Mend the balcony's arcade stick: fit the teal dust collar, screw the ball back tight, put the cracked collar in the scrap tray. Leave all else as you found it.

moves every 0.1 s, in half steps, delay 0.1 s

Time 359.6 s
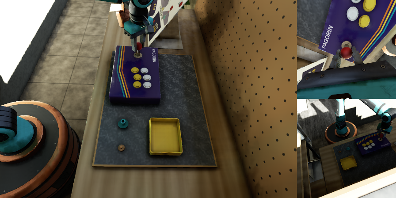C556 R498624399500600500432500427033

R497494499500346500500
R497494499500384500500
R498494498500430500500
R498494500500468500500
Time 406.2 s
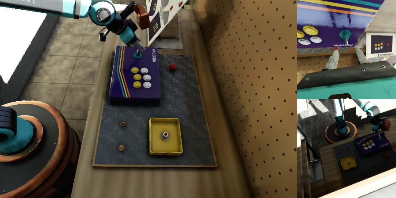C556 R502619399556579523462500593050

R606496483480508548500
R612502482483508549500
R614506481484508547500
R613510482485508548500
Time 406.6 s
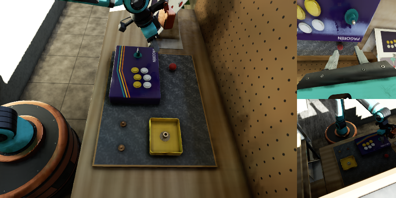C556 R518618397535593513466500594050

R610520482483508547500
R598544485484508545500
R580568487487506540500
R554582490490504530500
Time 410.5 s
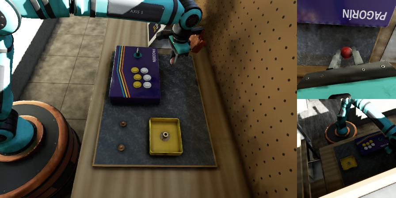C556 R539637394500600500471500596033

hold
hold
hold
R498480499500480500500
R498462499500458500500
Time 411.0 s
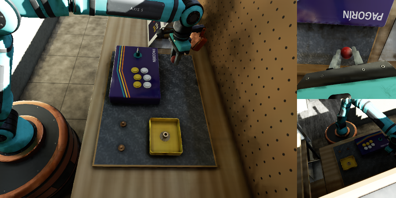C556 R539635393500600500471500596033

R494438500501424498500
R487422501501396498500
R473418505500376500500
R458426505500364500500
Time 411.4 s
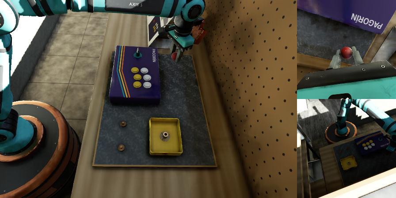C556 R539630393500600500450500587033

R444444507500358500500
R432460508501356502500
R420472510501356502500
R412484511501356502500
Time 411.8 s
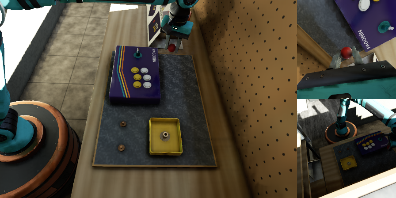C556 R532619395501600500403501526033

R405490513500354500500
R402494514500354500500
R402494514500354500500
R403494512500356500500
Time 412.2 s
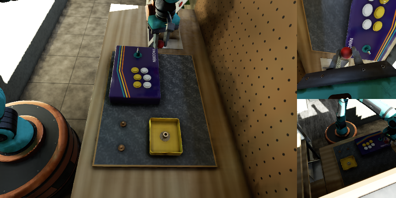C556 R519617396500600500412500453033

R406496512499358502500
R410498512498364501500
R426504508498382501500
R445510507500402500500
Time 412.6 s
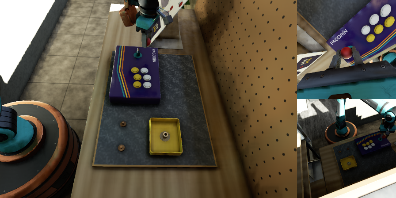C556 R507617398501600500458500409033

R464516505500428500500
R480516503500450500500
R488514500500470500500
R494510499500482502500
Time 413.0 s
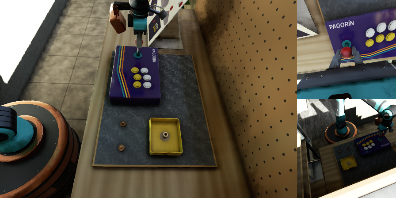C556 R498619399500600500510500401033

hold
hold
R498498500500498500500
hold
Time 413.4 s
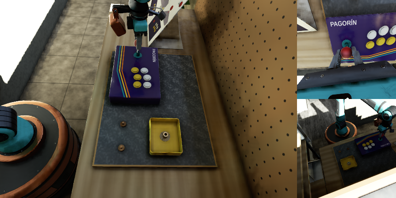C556 R498620399500600500518500402033

hold
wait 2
R500504498
R502510498
R502516498
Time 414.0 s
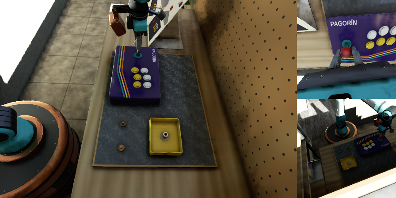C556 R498620400500600500518500402033

R500516498
R498512498
R498510498
hold
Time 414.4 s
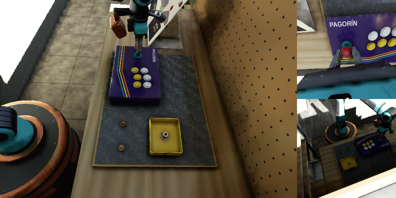C556 R498623399500600500518500402033

hold
hold
R498502500500546500500
R498502500500592500500
R498502500500634500500
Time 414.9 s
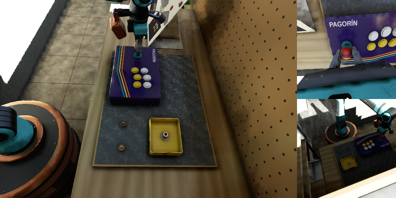C556 R498623399500600500516500401033

R498502500500654500500
R498502498500660500500
R499502498500662500500
R499502498500662500500
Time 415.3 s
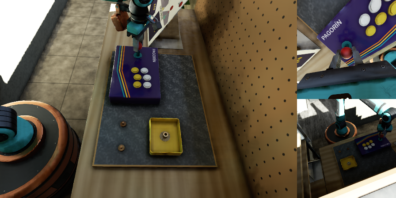C556 R498623399500600500447500415033

R499502499500664500500
R500502500498664499500
R500502500500664500500
R500502500500664500500
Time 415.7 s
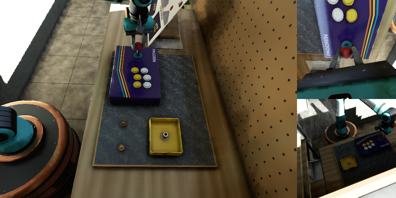C556 R498624399500600500402500482033

R500502500500664500500
R500502500500664500500
R500502500500664500500
R500502500499664498500
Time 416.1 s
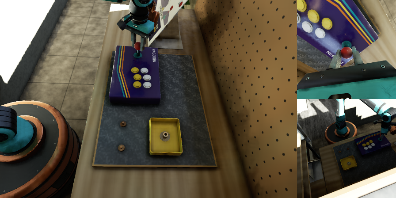C556 R498624399500600500421500561033

R500502500498664499500
R500502500498664499500
R500502500501664498500
R500502498500664498500
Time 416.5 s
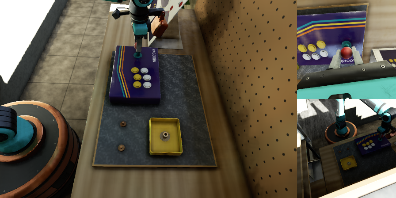C556 R498624399500600500492500600033

R502502498500664498500
R501502497500664500500
R502502499500664500500
R501502499500664500500
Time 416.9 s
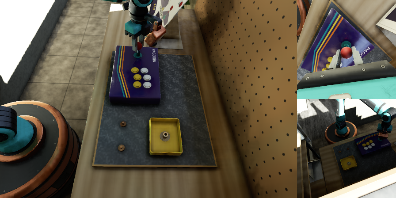C556 R498624399500600500569500573033

R501502498500664500500
R501502498500664500500
R500502498498662500500
R500502498500662500500
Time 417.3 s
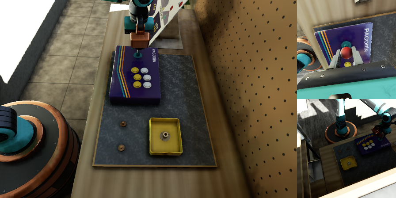C556 R498624400500600500600500498033

R500502498500656500500
R499502498500618500500
hold
hold
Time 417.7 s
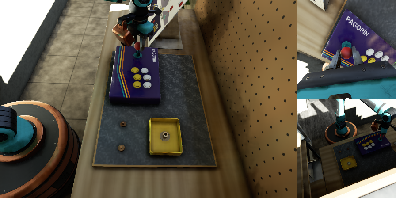C556 R498624399500600500569500427033

R498502499500512500500
hold
hold
hold
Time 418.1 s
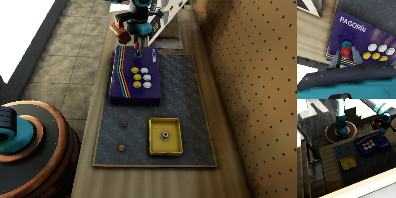C556 R498624399500600500558500418033

R498502499500500500514
R498502499500500500511
hold
hold
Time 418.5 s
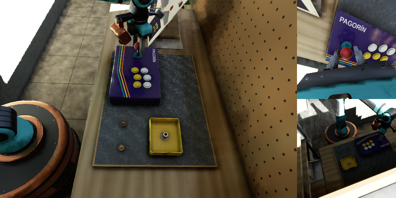C556 R498624399500600500558500418044

R498496499500492500500
R498496499500454500500
R498498499500408500500
R498498499500370500500
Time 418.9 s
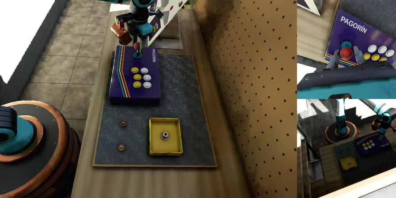C556 R498624399500600500565500424044

R499498499500350500500
R499496498500342500500
R497496499500338500500
R498496498500338500500
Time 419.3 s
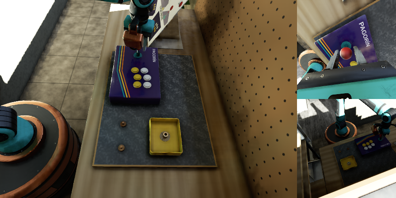C556 R498624399500600500599500489044

R498498500500338500500
R498498500500338500500
R498498499501338498500
R498498499501338498500
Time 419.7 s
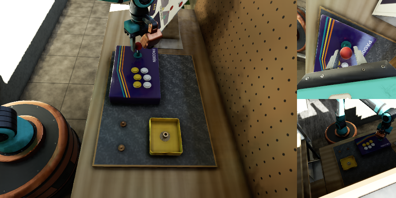C556 R498624399500600500575501566044

R499496499501338499500
R499496498500338500500
R497496499500338500500
R498498498500338500500
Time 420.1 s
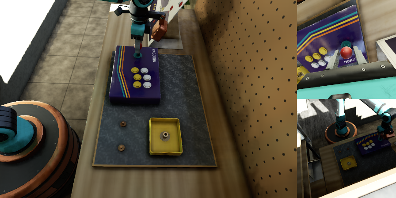C556 R498624399500600500501500600044

R498498500500338500500
R498498499500338500500
R498498499500338500500
R499498499501338501500
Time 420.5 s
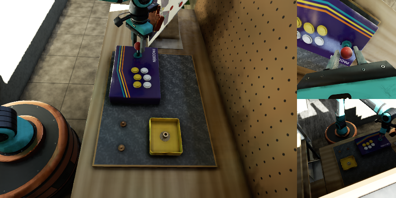C556 R498624399500600500426501568044

R499496498501338502500
R499496498501338502500
R500496500500338500500
R498498500500338500500
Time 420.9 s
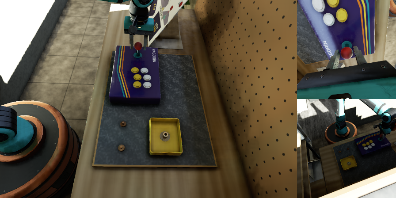C556 R498624399500600500400500491044

R498498500500338500500
R498498499500338500500
R498498499500338500500
R499498499500338500500
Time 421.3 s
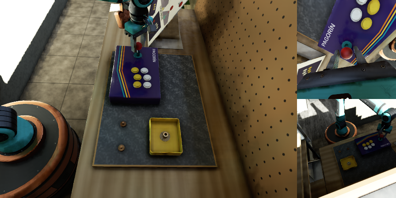C556 R498624399500600500432500427044

R499498498500344500500
R497496499500384500500
R498496500500430500500
hold
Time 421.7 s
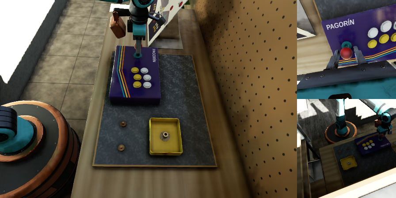C556 R498624399500600500510500401044

R498498500498490500480
hold
hold
R498498498500500500500
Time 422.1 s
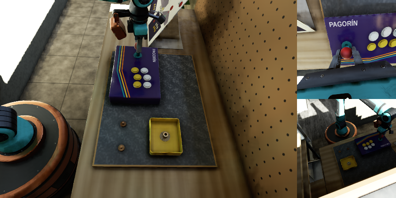C556 R498624399500600500518500402033

R498498498500508500500
R498498498500546500500
R498498500500592500500
R498498500500630500500
R498498500500650500500
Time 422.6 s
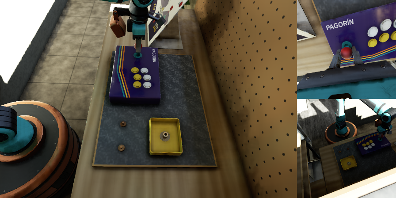C556 R498624399500600500494500400033

R500498498500658500500
R499498498500662500500
R499498498500662500500
R499498499500662500500
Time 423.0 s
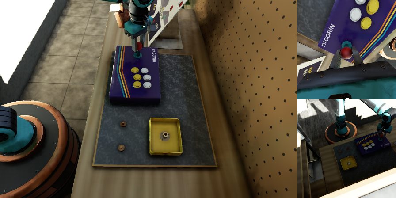C556 R498624399500600500424500435033

R500498500500662500500
R500498500500662500500
R500498500500662500500
R500498500500662500500
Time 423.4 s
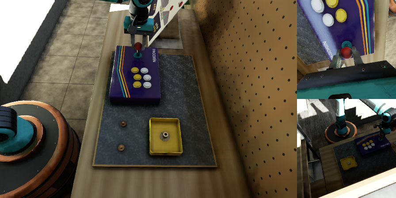C556 R498624399500600500401500513033

R500498500500662500500
R500498500500664500500
R500498500500664500500
R500498500500664500500
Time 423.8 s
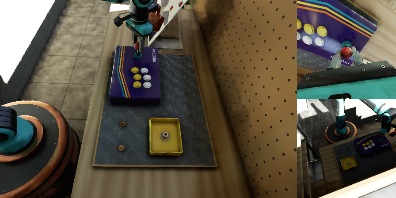C556 R498624399500600500444500583033

R500498500499662497500
R500498500499662498500
R500498498500662498500
R500498498500662498500
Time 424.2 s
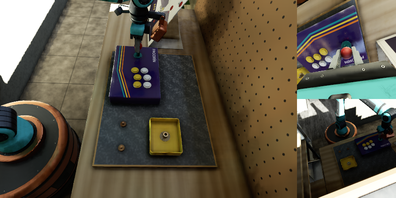C556 R498624399500600500513500599033

R501498497500662500500
R502498499500662500500
R501498499500662500500
R501498498498662499500
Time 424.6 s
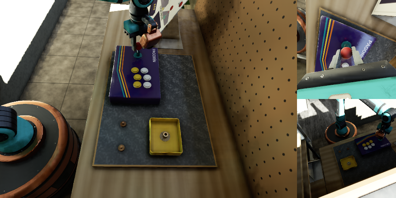C556 R498624399500600500588500548033

R501498498498662499500
R500498498500662500500
R500498498500662500500
R500498498500656500500
